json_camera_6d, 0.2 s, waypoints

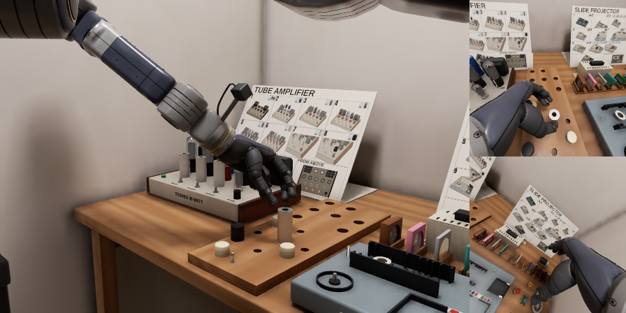R 402 -94 476, 0 98 22, 69 -15 71, 96, tips 15 -12 123, 21 106 124, 4 106 125, -13 107 122, -28 104 102. L 82 71 792, 46 86 -20, -58 12 -81, 40, tips 15 -19 124, 24 -74 126, 7 -74 125, -10 -41 66, -22 -39 59. Base. Camera 342, 0 -98 -22
{"right": {"position": [0.402, -0.094, 0.476], "rotation": [-0.725, -0.151, 0.672, 0.689, -0.154, 0.708], "gripper": 0.096, "thumb": [0.015, -0.012, 0.123], "index": [0.021, 0.106, 0.124], "middle": [0.004, 0.106, 0.125], "ring": [-0.013, 0.107, 0.122], "little": [-0.028, 0.104, 0.102]}, "left": {"position": [0.082, 0.071, 0.792], "rotation": [0.671, -0.491, -0.555, -0.578, 0.121, -0.807], "gripper": 0.040, "thumb": [0.015, -0.019, 0.124], "index": [0.024, -0.074, 0.126], "middle": [0.007, -0.074, 0.125], "ring": [-0.010, -0.041, 0.066], "little": [-0.022, -0.039, 0.059]}, "base": [0.000, 0.000, 0.000]}

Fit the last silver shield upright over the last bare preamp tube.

{"right": {"position": [0.402, -0.094, 0.476], "rotation": [-0.725, -0.152, 0.672, 0.689, -0.154, 0.709], "gripper": 0.096, "thumb": [0.015, -0.012, 0.123], "index": [0.021, 0.106, 0.124], "middle": [0.004, 0.106, 0.125], "ring": [-0.013, 0.107, 0.122], "little": [-0.028, 0.104, 0.102]}, "left": {"position": [0.084, 0.072, 0.789], "rotation": [0.757, -0.369, -0.539, -0.535, 0.124, -0.836], "gripper": 0.040, "thumb": [0.015, -0.019, 0.124], "index": [0.024, -0.074, 0.126], "middle": [0.006, -0.074, 0.126], "ring": [-0.010, -0.041, 0.066], "little": [-0.021, -0.039, 0.059]}, "base": [0.000, 0.000, 0.000]}
